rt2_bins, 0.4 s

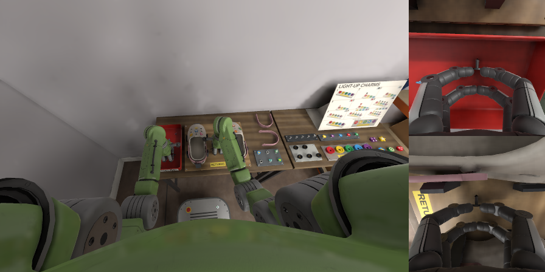R 446 -108 7, 0 5 -100, 100 -1 0, 10, tips 19 -13 131, 18 13 131, -18 6 130, -18 -7 130. L 430 176 1, 0 -6 -100, -100 1 0, 9, tips 19 12 131, 18 -13 131, -18 -6 130, -18 6 130. Base. Head -5 60. Camera 99 -5 779, 50 -4 -87, -9 -100 0

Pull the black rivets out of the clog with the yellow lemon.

0 128 128 134 128 127 130 230 128 124 129 128 133 129 128 133 129 128 123 129 128 128 134 129 128 127 231 128 131 129 128 124 130 128 125 129 128 132 129 128 128 128 128 128
